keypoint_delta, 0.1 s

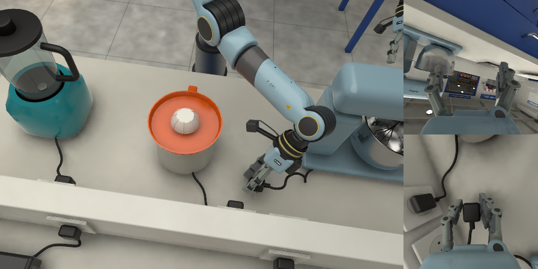R 155 703 274, -45 86 -24, 42 45 79, 36. L 651 640 638, 3 55 -84, 96 23 19, 104. Camera 739, 4 86 51, 100 -5 0

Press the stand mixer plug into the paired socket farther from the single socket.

R498504504507494485484489476 L500500500
